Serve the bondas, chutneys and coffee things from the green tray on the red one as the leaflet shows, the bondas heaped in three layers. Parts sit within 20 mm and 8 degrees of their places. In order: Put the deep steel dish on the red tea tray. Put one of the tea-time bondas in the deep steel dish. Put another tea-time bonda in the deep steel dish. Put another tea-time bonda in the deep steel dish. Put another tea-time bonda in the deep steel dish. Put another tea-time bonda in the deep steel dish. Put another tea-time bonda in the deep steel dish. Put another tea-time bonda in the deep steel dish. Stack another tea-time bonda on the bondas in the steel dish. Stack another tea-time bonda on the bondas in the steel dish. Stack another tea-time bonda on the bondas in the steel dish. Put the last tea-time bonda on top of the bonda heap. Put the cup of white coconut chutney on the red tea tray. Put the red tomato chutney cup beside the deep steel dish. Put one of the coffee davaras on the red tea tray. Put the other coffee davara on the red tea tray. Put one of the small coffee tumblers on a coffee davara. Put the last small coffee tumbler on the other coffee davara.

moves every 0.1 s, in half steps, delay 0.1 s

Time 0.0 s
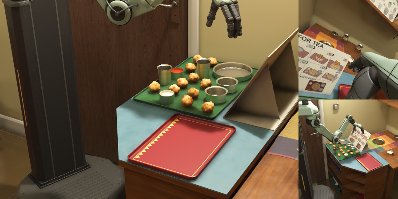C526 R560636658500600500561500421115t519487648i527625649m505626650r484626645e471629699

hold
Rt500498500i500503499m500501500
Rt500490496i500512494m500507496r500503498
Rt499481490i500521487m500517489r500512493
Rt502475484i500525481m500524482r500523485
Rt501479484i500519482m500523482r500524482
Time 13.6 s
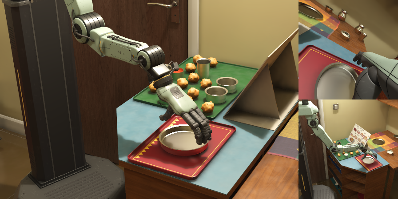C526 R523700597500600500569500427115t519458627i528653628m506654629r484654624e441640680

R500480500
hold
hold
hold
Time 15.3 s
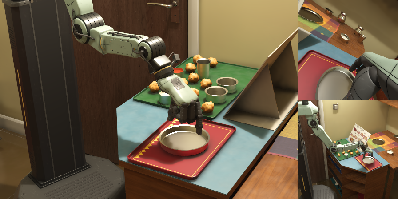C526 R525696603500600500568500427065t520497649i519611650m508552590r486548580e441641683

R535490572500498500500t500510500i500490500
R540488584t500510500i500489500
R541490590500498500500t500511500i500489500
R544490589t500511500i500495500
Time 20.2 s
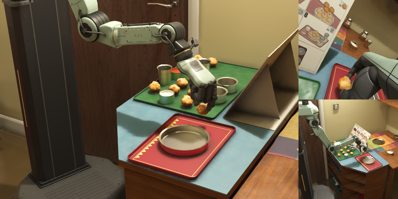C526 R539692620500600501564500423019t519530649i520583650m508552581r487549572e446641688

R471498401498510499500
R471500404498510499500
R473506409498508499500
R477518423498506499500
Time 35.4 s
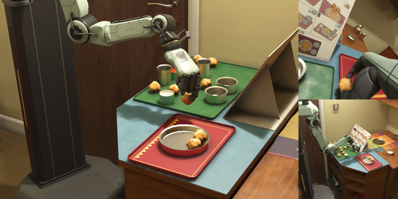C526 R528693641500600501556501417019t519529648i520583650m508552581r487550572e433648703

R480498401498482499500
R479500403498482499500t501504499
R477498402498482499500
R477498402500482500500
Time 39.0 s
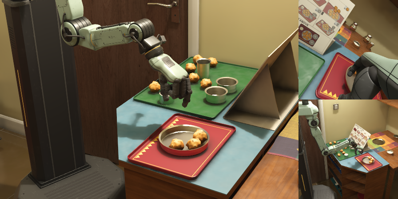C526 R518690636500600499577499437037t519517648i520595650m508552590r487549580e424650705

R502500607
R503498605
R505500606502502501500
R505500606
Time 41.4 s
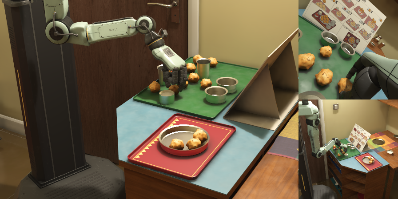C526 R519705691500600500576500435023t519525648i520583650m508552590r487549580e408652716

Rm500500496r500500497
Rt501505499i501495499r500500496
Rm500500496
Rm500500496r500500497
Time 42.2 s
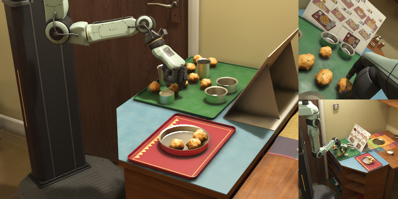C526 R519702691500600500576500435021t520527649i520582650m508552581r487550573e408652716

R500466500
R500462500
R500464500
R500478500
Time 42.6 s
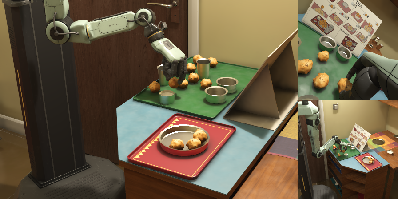C526 R519695691500600500576500435021t520527649i520582650m508552581r487550573e409652716

R500492500
hold
hold
R501488487500502500500
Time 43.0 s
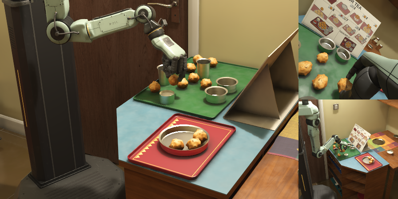C526 R519694691500600500576500435021t520527649i521581650m508552581r487550573e409652716

R500478468500506500500t500505499r500500499
R501478441500512500500
R502486419500518500500
R505492402500524500500
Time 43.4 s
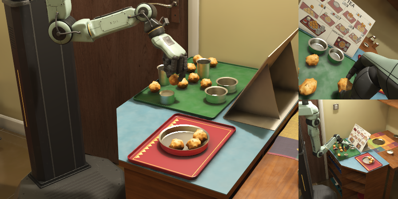C526 R520690679500600501570500429020t520528648i521581650m508552581r487550572e413652715

R503496392500528500500
R503498389497530501500
R502498391497532501500
R503498392497534501500
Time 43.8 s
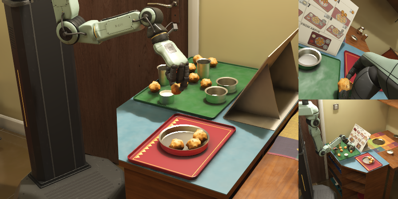C526 R520690652500600501549501413020t520528648i521581650m508552581r487550572e423651710

R504498390497536501500
R504498390498536499500
R504498390498534499500
R503498389497534501500
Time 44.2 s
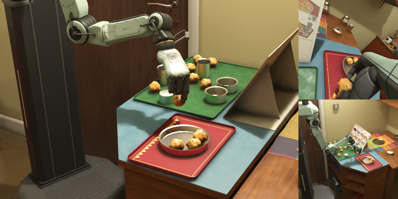C526 R521690627500600501525501403020t520528648i521581650m508552581r487550572e436647701

R503498389497532501500
R503504392497530501500
R505512397497526501500
R504526415498522499500
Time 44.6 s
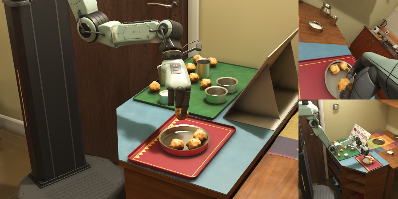C526 R522692604500600501503501400020t520528648i521581650m508552581r487550572e448640687

R501540436498518499500
R500548463
R502548485
R501538498
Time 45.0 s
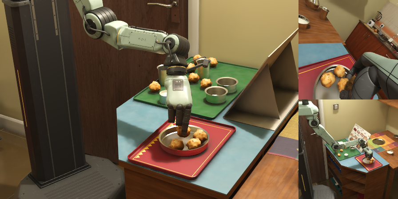C526 R522701597500600502497502400020t520528648i521581650m508552581r487550572e452635681

R502526501
hold
R500504500
R499500502498502499500
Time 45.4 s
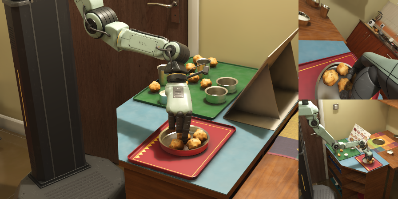C526 R522704597500600501498501400019t520528648i521581650m508552581r487550572e453635681

R499500502
hold
Rt501502500
Rt500501500i500499500
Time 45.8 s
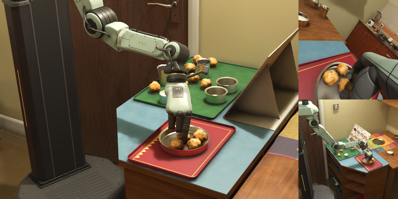C526 R522704597500600500497500400020t520528648i521581650m508552581r487550572e453636681

R500498500t500499500i500501500
hold
R500496500t500499500i500501500
R500492500t500499500i500501500
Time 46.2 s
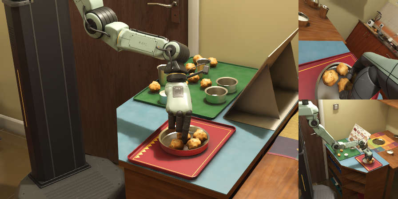C526 R522704597500600500497500400022t520527648i520583650m508552581r487550572e452636681

R500488500t500497500i500503500
R499478502t500493500i500508500m500500502r500499502
R499466506t500491500i499510500m500500505r500499505
R493454528502496501500t500494500i499508500m500500506r500499506
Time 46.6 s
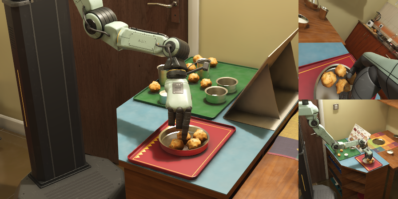C526 R522699597501600500497500400031t520521648i520590650m508552583r487549574e452636682

R489450553502494501500m500500505r500500505
R484464578500492500500m500500503
R478482596500490500500i500501500m500500502
R476494604501488503500r500500501
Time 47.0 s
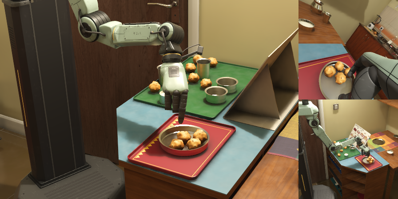C526 R518690616501600500504500400036t520518648i520594650m508552589r487549579e443643693

R476498604501488503500
R476502604502488501500
R477502602502486501500
R478500605502486501500
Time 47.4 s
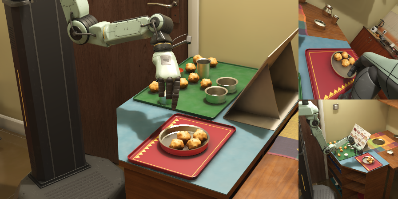C526 R513690636500600499513499401036t520518648i520595650m508552589r487548580e430649706

R478500605502486501500
R476500604502486501500
R476500604502486501500
R478500605503486499500
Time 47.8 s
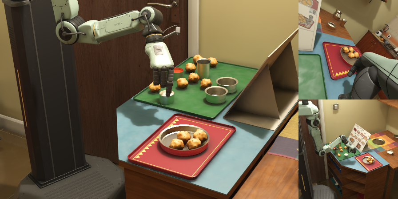C526 R508690659500600499523499403036t520518648i520595650m508552589r487548580e417652714

R478502605503486499500
R477502602503486502500
R477502602503488502500
R479504598502490501500
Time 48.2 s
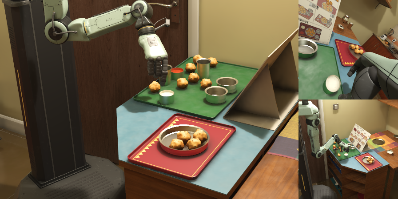C526 R502690685500600499533499406036t520518648i520595650m508552589r487548580e405652717

R482508589502492501500
R485516567
R490520543
R495514520
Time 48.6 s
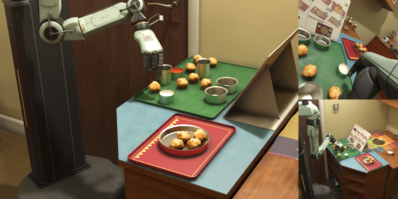C526 R499692697500600499536499407036t520518648i520595650m508552589r487548580e400651715

hold
R502500501502498501500
hold
R500500500
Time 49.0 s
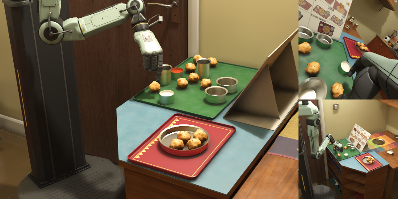C526 R499693698500600500536500407036t520518648i520595650m508552589r487548580e400651715

R500504500t500502500i500498500
R500526500t500505500i500495500
R500550500
R498554499t500504500i500495500
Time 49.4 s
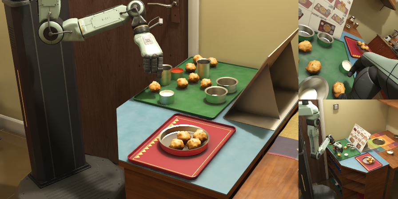C526 R499699698499600500536500407031t520522648i520591650m508552589r487548580e400651715

R498546499t500503500i500495500
R500526500t500503500i500495500
Rt500503500i500495500
Rt500504500i500495500
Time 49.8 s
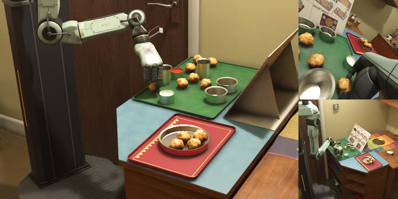C526 R499705698500600500536500407024t520525649i520584650m508552589r487548580e399651715

Rt500504500i500495500
Rt500501500i500499500
Rt500503499i501496499m500500498r500500498
Rm500500496r500500496
Rt500505499i500494499
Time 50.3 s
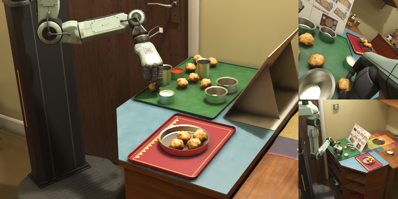C526 R499705698500600500536500407022t520526648i520583650m508552587r487549578e399651715

Ri500495499m500500496r500500496
Rm500500496
R500492500r500501497
R500484500
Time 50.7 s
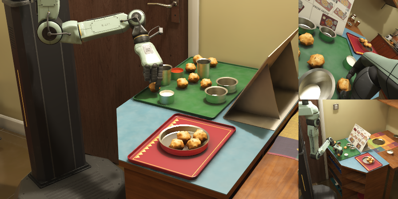C526 R499704698500600500536500407021t519526648i520582650m508552582r487549574e399651715

R500474500
R500466500
R501462498
R500464500
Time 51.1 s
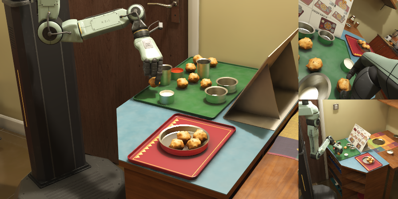C526 R499697698500600500536500407021t519527648i520582650m508552582r487550573e399651715

R500478500
R500494500500500500500
hold
R500500500
R501498498
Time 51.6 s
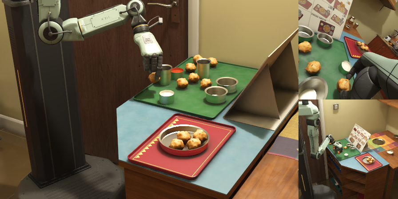C526 R499695698500600500536500407021t519527648i520582650m508552582r487550573e400651715

R504488489500498500500
R507478476500496500500
R515478453500492500500
R522486432500488500500
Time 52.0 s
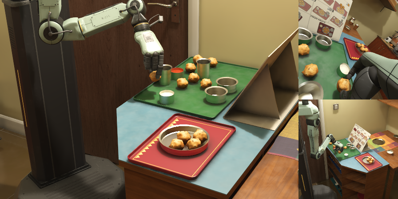C526 R501691692500600500540500408020t519527648i520582650m508552582r487550573e401652716

R528492417500484500500
R531496407498480499500
R531498403498478499500
R531498403498476499500
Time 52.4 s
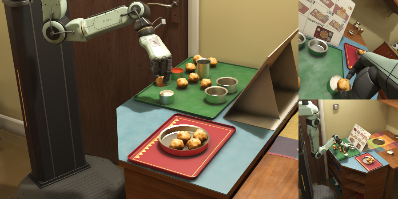C526 R508690672499600501553501415020t519527648i520581650m508552582r487550573e408652717

R531498403498474499500
R531498403499474497500
R533498404499474497500
R533498404497474498500
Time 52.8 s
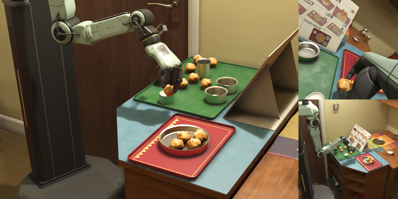C526 R515690651499600502569502428020t519527648i520581650m508552582r487550573e419651711

R531498403497474498500
R531500403498476499500
R533500404498476499500
R533500404498476499500
